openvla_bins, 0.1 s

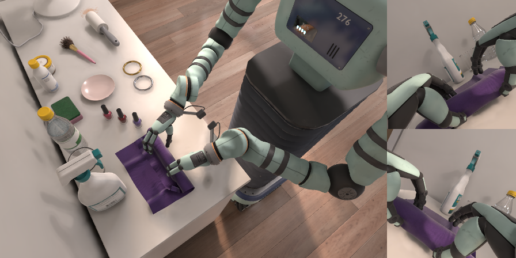R -107 58 748, -15 87 48, -71 24 -66, 54, tips 13 6 104, 18 72 105, 3 72 105. L -55 116 721, -56 38 73, 70 -24 67, 32, tips 13 -16 105, 18 -60 105, 3 -61 105. Base. Camera 718, 2 -48 -88

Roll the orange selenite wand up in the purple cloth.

129 127 128 128 128 128 169 128 128 128 128 128 128 128 128 128 129 128 129 128 128 128 50 128 127 128 128 127 128 128 127 128 128 128 128
